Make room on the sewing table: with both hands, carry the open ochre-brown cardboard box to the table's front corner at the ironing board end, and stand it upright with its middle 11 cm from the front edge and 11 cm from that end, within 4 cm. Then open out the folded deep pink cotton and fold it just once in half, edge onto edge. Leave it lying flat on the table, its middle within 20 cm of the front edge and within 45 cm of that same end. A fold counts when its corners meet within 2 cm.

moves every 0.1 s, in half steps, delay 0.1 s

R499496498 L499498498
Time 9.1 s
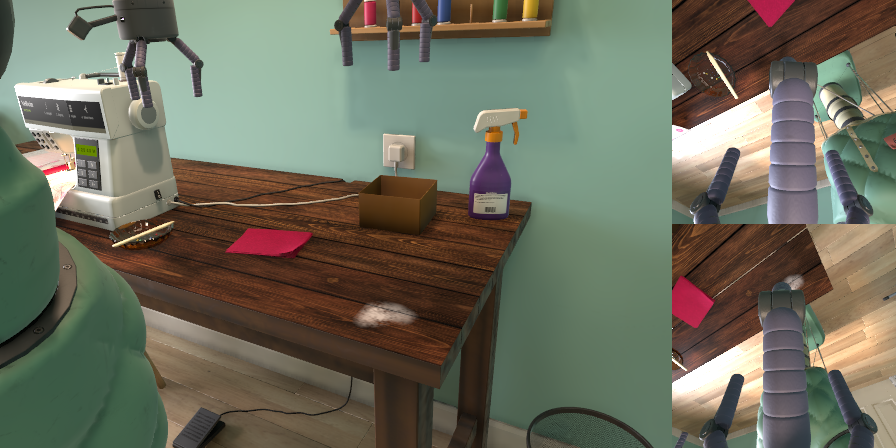C523 R517517408500600500587500450102e492421331 L432528440500600500587500450102e373419396

R497500499 L499500498
R497508499e502512506 L497508499e503512503
R497518499e501524504 L497518499e503524503
R499532498e501538504 L497532499e501538502
R499542498e501550504 L499544498e503548503
R499556498e502556506 L499556498e505556507
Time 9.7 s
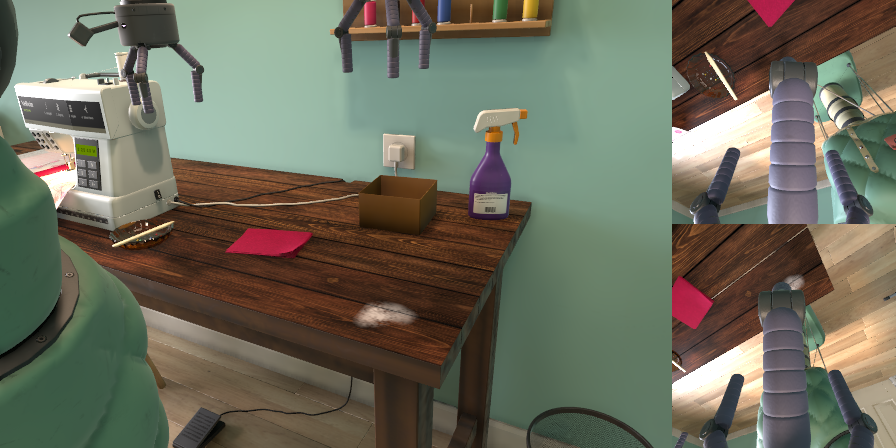C523 R516519408500600500587500450102e492423331 L432531440500600500587500450102e373421397

R499560498e505558507 L499560498e505558507
R499560498e504560505 L497560499e504560505
R497558499e501560504 L497556499e503560503
R497554497e501558504 L499554498e503558503
R497554497e501558504 L499554498e504558505
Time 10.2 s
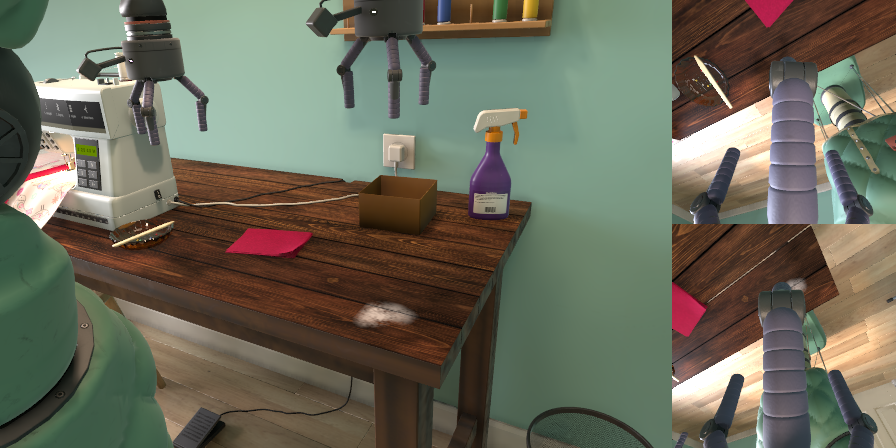C523 R517531408500600500587500450102e493435332 L432543440500600500587500450102e373432397

R499554498e501560504 L499556498e504560505
R500554500e501560504 L499554498e503560503
R499554498e501560504 L499554498e503558503
R499550498e501556504 L497550499e501556502
R499550498e501556504 L497550499e503556503
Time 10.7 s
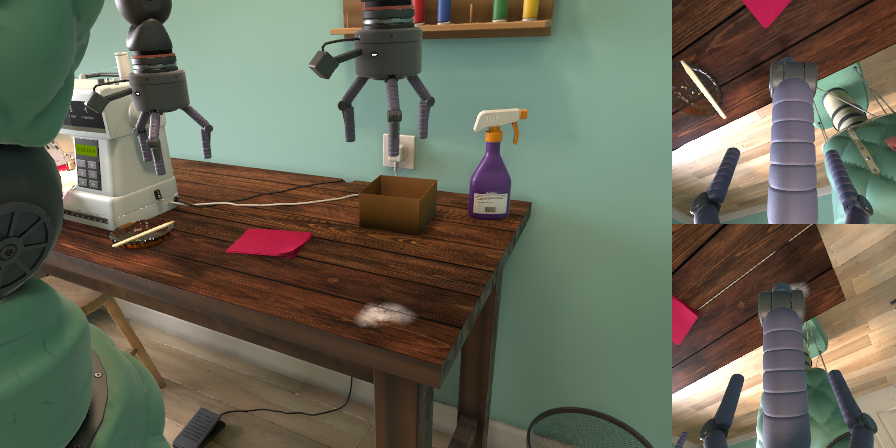C523 R516544408500600500587500450102e493448332 L432556440500600500587500450102e374446397

R499548498e501554504 L497548499e501554504
R497550499e501556504 L499552498e503556503
R497550499e501556504 L499550498e503556503
R497550499e501556504 L499550498e503556503
R499550498e501556504 L499550498e501556502
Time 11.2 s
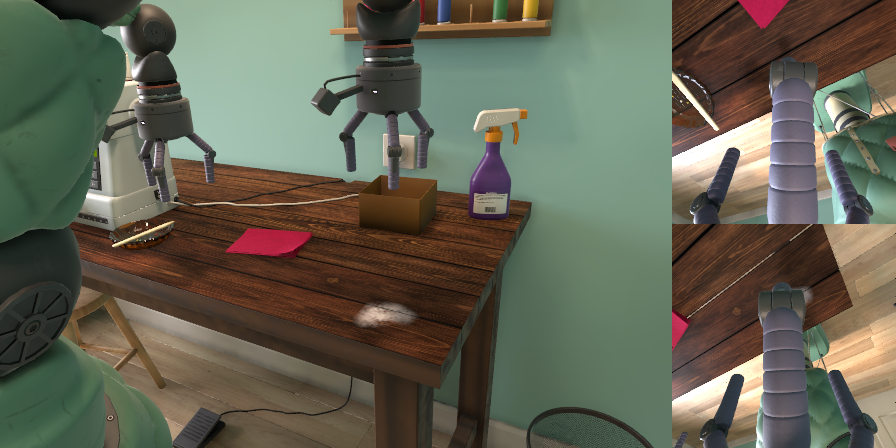C523 R516554408500600500587500450102e493456332 L432565440500600500587500450102e374454397

R499552498e501558504 L499552498e503558503
R499552498e501558504 L499554498e503558503
R499550498e501556504 L499550498e503556503
R499548498e501556504 L497550499e501554502
R497548499e501556504 L497548499e501554502
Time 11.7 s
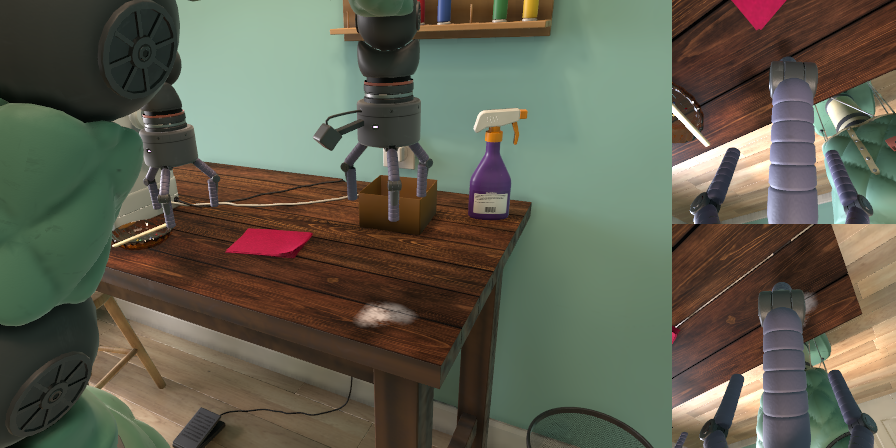C523 R516564408500600500587500450102e493467332 L432576440500600500587500450102e374465397

R497546499e501556502 L497546499e500556500
R497536499e500552500 L499538498e499550498
R499524498e500538500 L499524498e499536498
R499512498
hold
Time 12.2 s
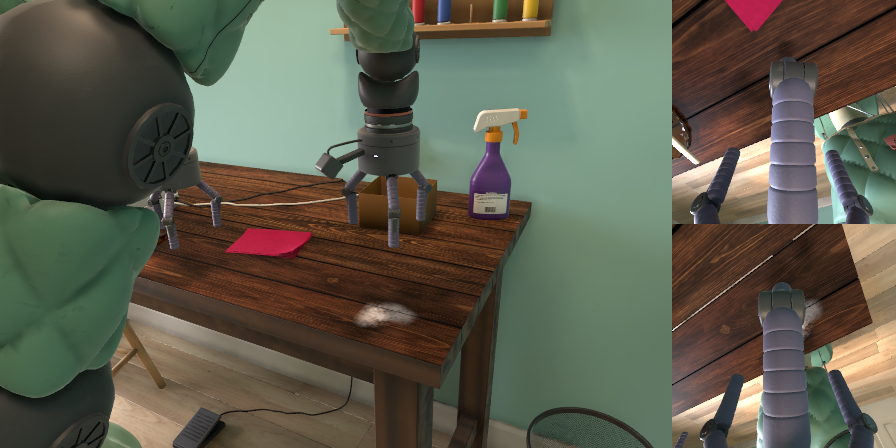C523 R516573408500600500587500450102e492477331 L432585440500600500587500450102e373475397

hold
hold
R507498514504506501495 L517496513503500497495
R518496532510512503485 L536492527508500493485
R533494556517522505500 L565484549513498489500
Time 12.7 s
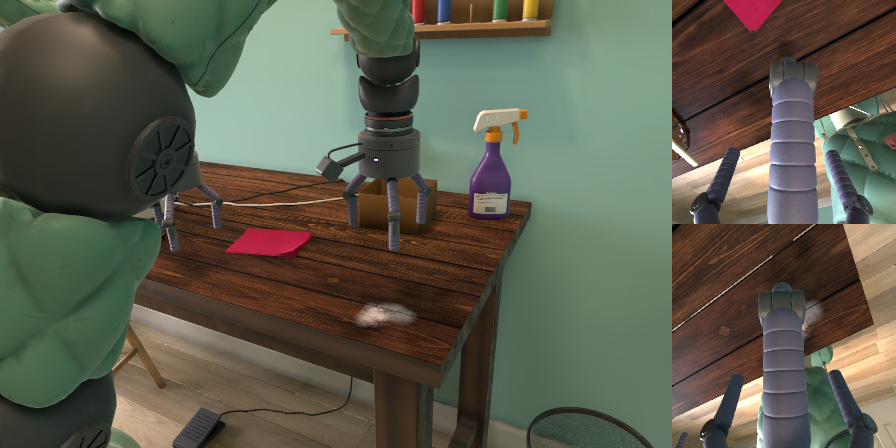C523 R517574408500600500587500450102e493478331 L432585440500600500587500450102e373476397

R545494575522530507476 L585480565518498485475
R554494591526536507500 L603474577522498484500
R560494600529540509490 L611472583523498481490
R561494603529540511500 L614474586525498480500
R561496603530542512488 L617476587524498478487
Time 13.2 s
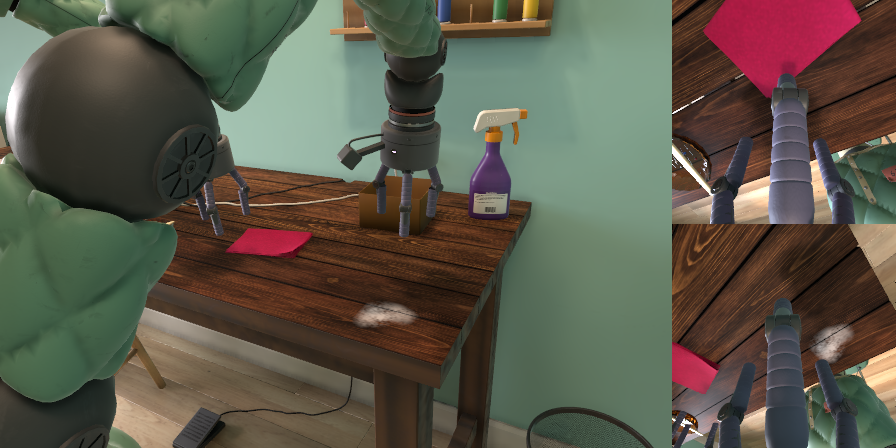C523 R525573423497599514575512435069e497483338 L449582453509599511587498451069e381479401

R562496605530542512500 L618478589526498478500
R562500605531540514489 L620478588526498478489
R562502605531540516500 L620480588526498478500
R562504605532540518490 L620482588527500480491
R562506605530540519500 L618486591526500478500
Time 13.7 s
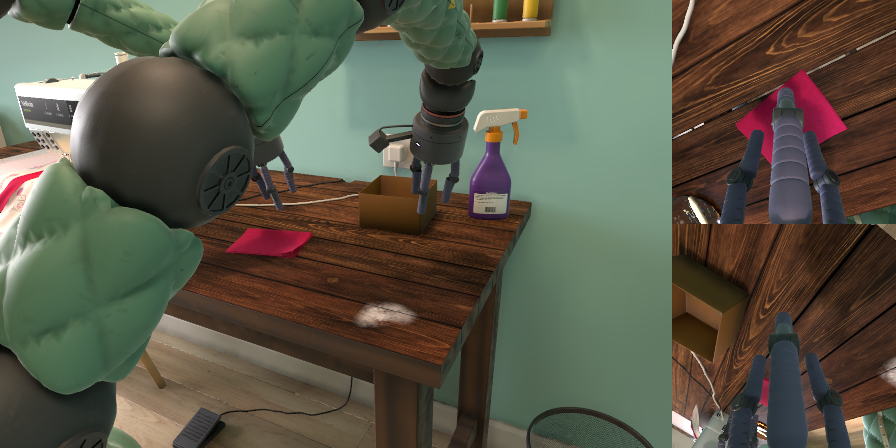C523 R538573444494594535552533421048e502493348 L472578471522594528587494452048e394486406

R562508605531538521493 L616488590524500478493
R559508598528536519500 L609488584524498478500
R551508588526532518500 L600490574521498482500
R540506568520526514500 L579492559518498485500
R527502550516518509500 L556492541513500489500
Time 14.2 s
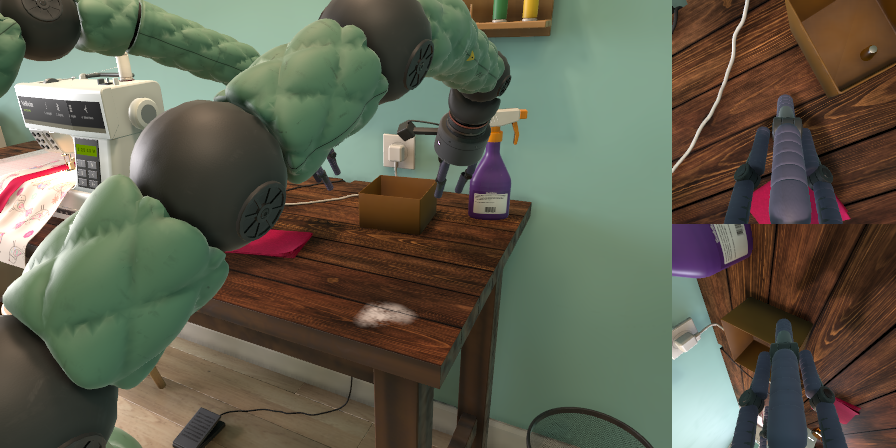C523 R550575465493584553525553419034e508508359 L495576489533584542587490451034e408498412

R515500529510510505500 L530492525
R507496512507506502497 L513494512505500496497
R501498504503502501500 L503496503
hold
hold
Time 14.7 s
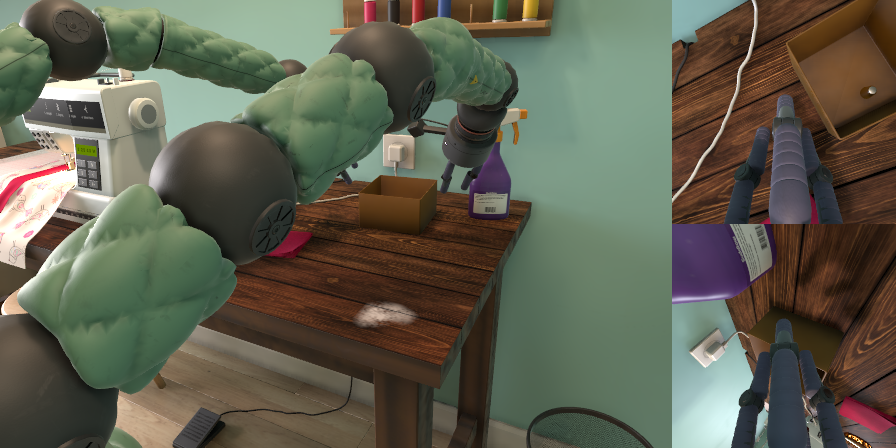C523 R554576471494580560516560421034e509515362 L502575494537580547586489451033e413504413

hold
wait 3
R495496498
R495492498 L495494498
hold
hold
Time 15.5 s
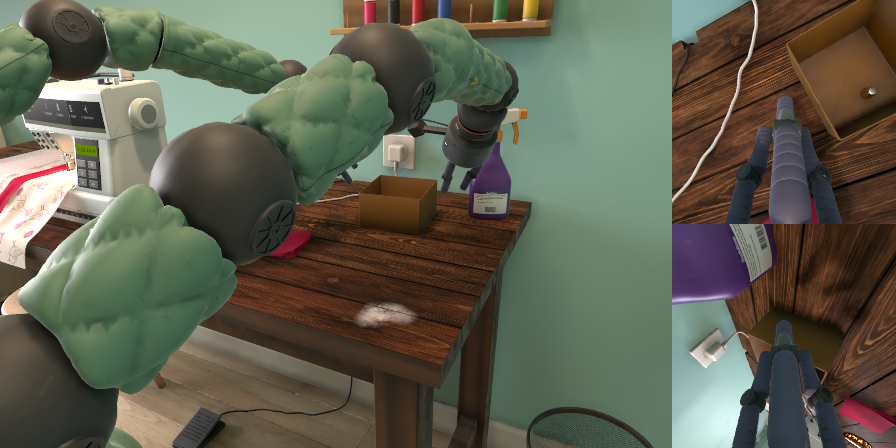C523 R554576471494580560516560421031e509515363 L502575494537580547586489451031e412503413

hold
hold
R494518506 L503520503
R491542516 L509542507
R487564524 L515564512
R486572526 L518570515
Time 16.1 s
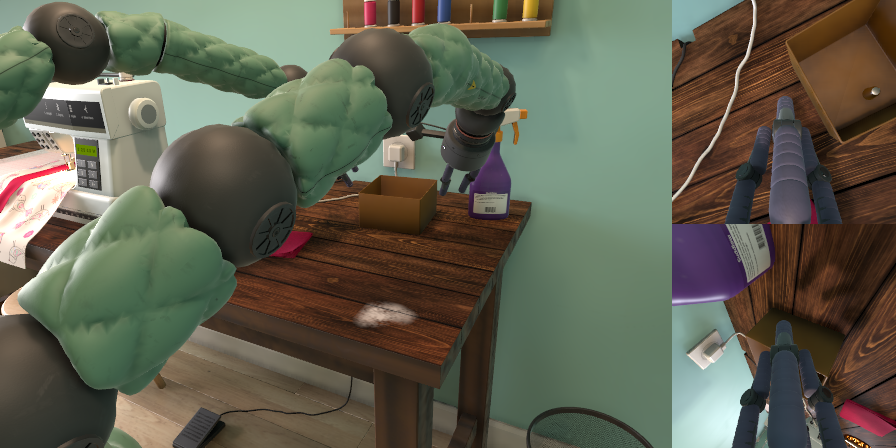C523 R553581474494580559516560421031e509518365 L503580495537580547586489451031e414507414

R485558523 L519560510
R482542519 L518544504
R476526515 L520526497
R473514514 L523514492
R477504508 L517506489
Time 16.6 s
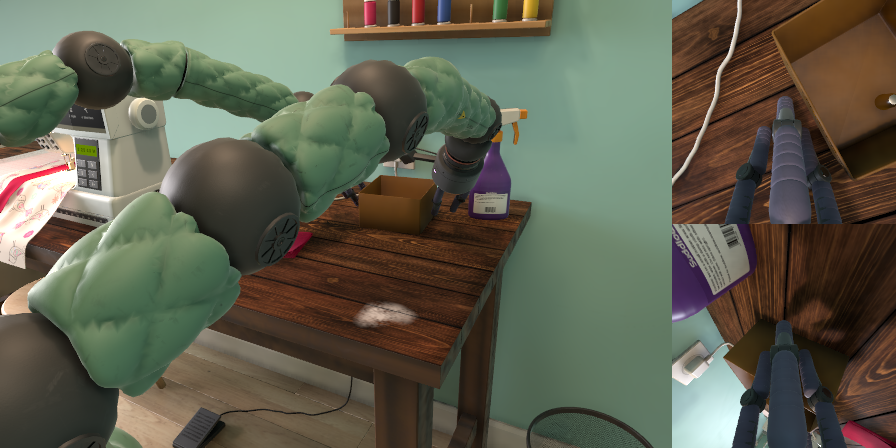C523 R550590477494580559516560421031e509523368 L507590496537580547586489451031e418513416

hold
L502498495
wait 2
R494498500
R492498501 L504498494
R488498502 L506498494
hold
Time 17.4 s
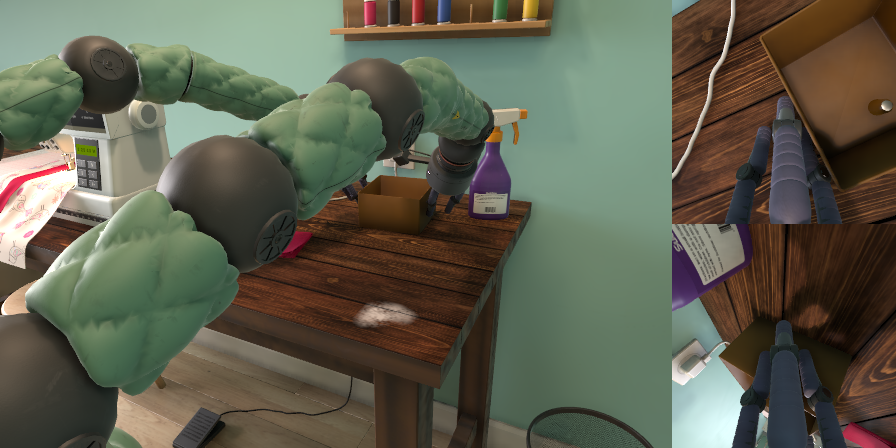C523 R548591478494580560516560421031e508523368 L509590496537580547586489451031e420515416

L506498494
R487498505
L506498494
hold
hold
R488482502 L506480494
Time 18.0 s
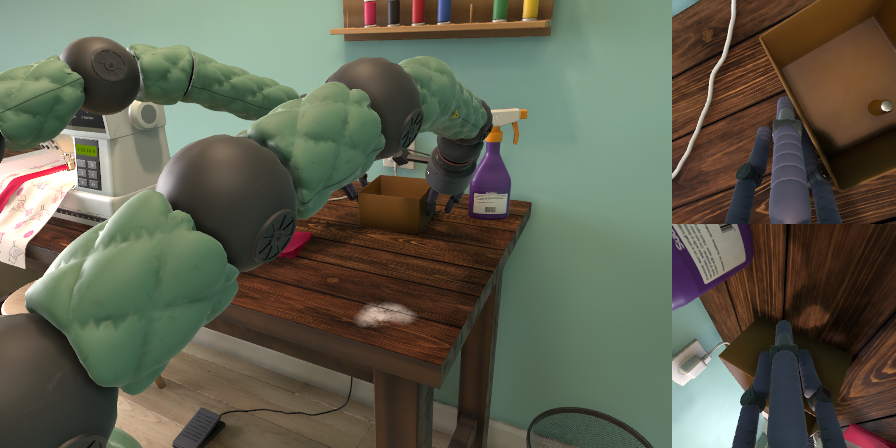C523 R548591478495580559516559421031e507522368 L509590496536580547587490451031e420515416

R487464500 L507464491
R487448498 L506448487
R485444493 L504442482
R484450485 L503448473
R484458478 L502456470
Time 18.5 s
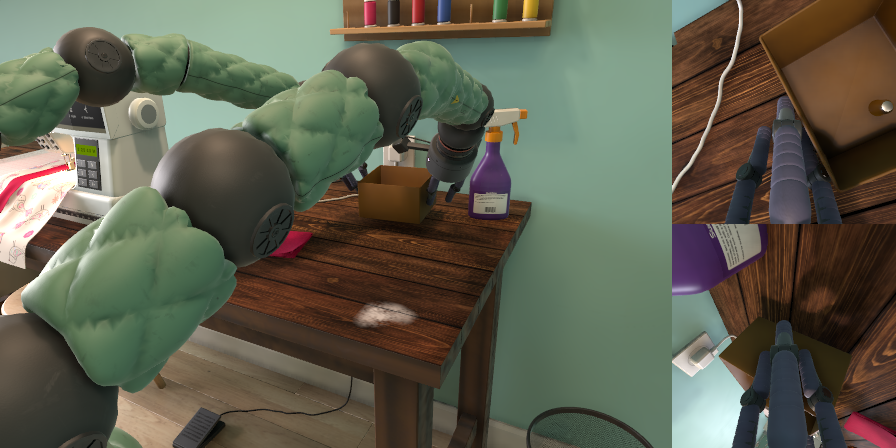C523 R548584478495580559516559421031e507519367 L509583495536580548587490451031e420512414

R483472483 L503470473
hold
hold
hold
hold
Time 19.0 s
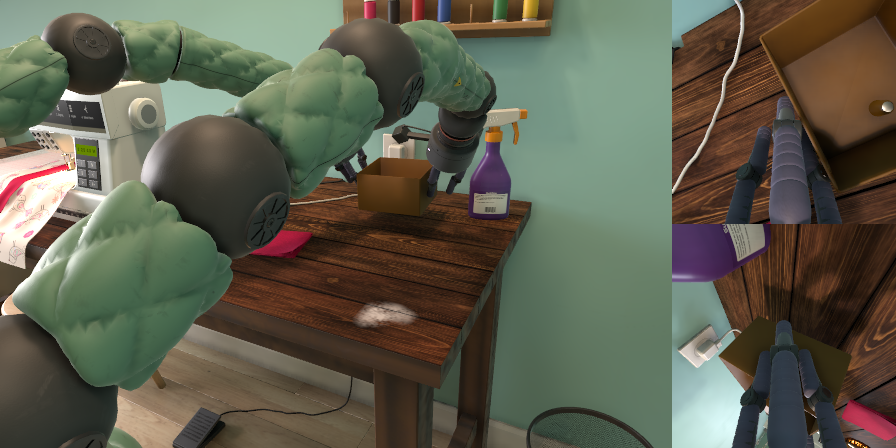C523 R548579475495580560516559421031e507514364 L509579492536580548587490451031e418508413

L505496490
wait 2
R485500482501496502500 L502496470499500498500
R481498460 L500496447499498498500
R478498429501494502500 L494496413499496498500
R475496409501492502500 L490494391499496498500
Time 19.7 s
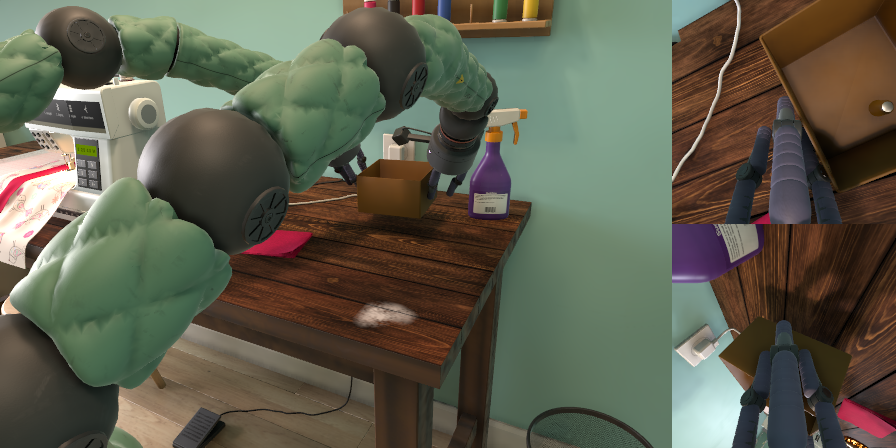C523 R547579470494580559517559421031e507509359 L508579487535580548588490453031e417504410

R474500394501490502500 L488496374499496498500
R472500387501490502500 L486496367499494498500
R473500384499490503500 L486498362499494496500
R472500382499490503500 L486498362499494496500
R470500383499490504500 L486496362499496496500
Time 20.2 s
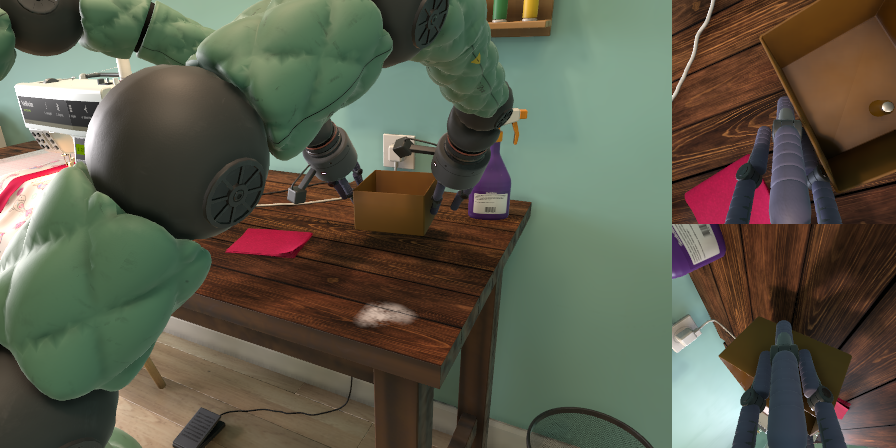C523 R545579450492580559521560423031e508498346 L505579465533580550590490457031e413495401

R470500383499490504500 L484496363499496498500
R470500383499490504500 L484496363499496498500
R470500383499490503500 L487496364499494498500
R470502383499490503500 L487498364497494499500
R470502383499490504500 L487498364497496499500
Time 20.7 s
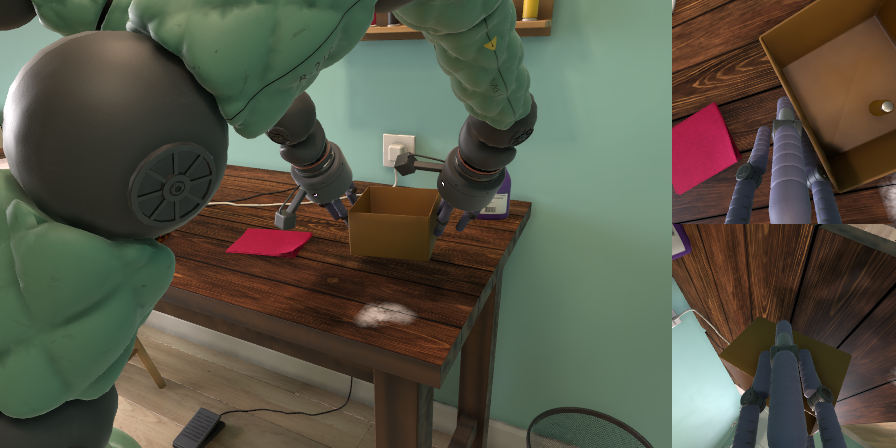C523 R542579424489580559526560424031e505487326 L501579437530580552592490463031e409487387

R470504388499490504500 L486500369497496499500
R472504393499492504500 L486502375499496498500
R475508407499492504500 L490504391
R476514423 L492510409499498498500
R480528450 L497526439
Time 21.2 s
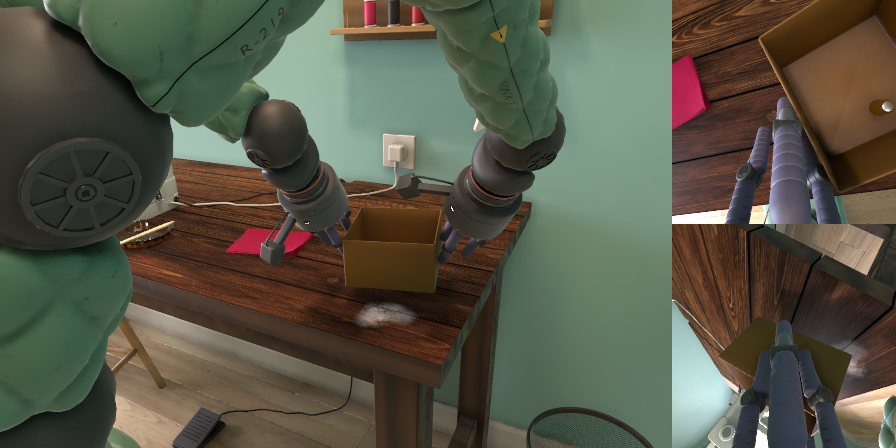C523 R539580405486580558529560425031e502482315 L498580416527580554594490467031e408484377

R482544473 L500540464e521508492
R485546488 L502542482
R487540498 L505536490
R487532500 L506528494
R487526500501498502500 L504522494
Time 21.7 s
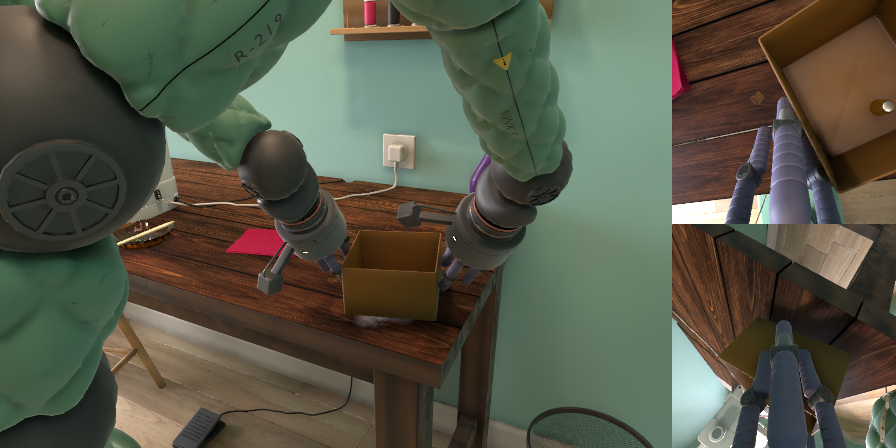C523 R538588400485580558530559425031e503484313 L497588410527580554594490468031e412486375

R488518502
L505506496
hold
L505500496
hold
hold
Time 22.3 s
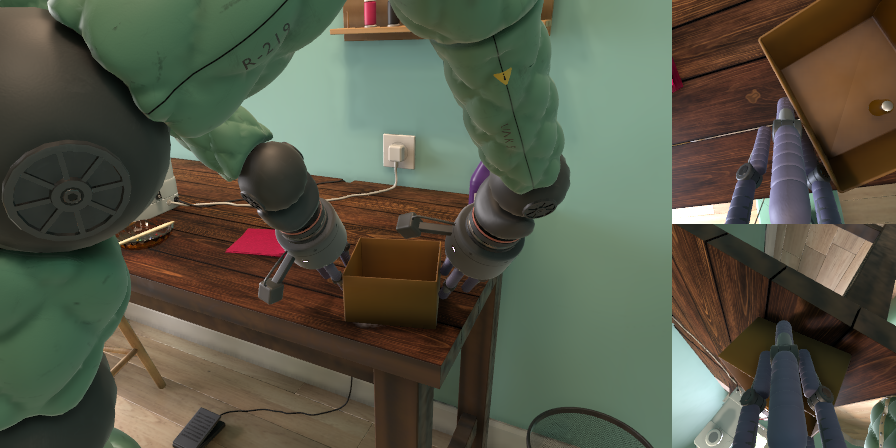C523 R538591400485580558530559425031e504485314 L497590410527580554594490468031e412487375

R503492497499498503500 L486492503497504499500
R519484493498496501500 L466486512498508501500
R523474494495492498500 L450480527496514508500
R521464494492486490500 L440474541495522515500
R508456497486478484500 L433470556492532524500
R496450501482470479503 L424466572490542531500
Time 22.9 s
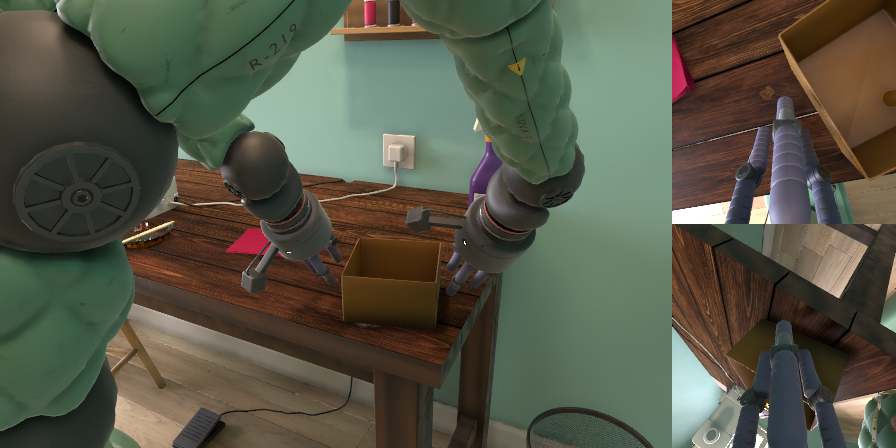C523 R541588399484582555534557425031e504485314 L492588413528582551592492462031e406484378

R485442505480466475500 L419466581487550535500
R476440511480464475506 L418468585486556537500
R462436518488462479500 L421472586486558537500e456474561
R444434527494460483509 L423478588486560537503e464484558
R420430538505460490500 L425488587485562535500e472498557
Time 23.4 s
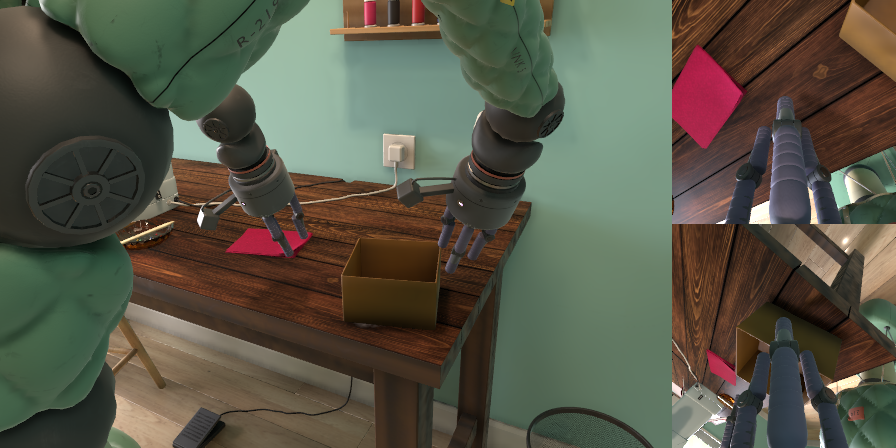C523 R538578401486590542558542430037e500480315 L477582429522591535575507434031e393477388

R398430548516458496509 L427498586483564534500
R382430556525460506500 L433504584483562530500
R373432559532462512509 L439510578482560526504
R365436562536464517500 L443516572482556521500
R363438563538466518508 L448520568482554519500
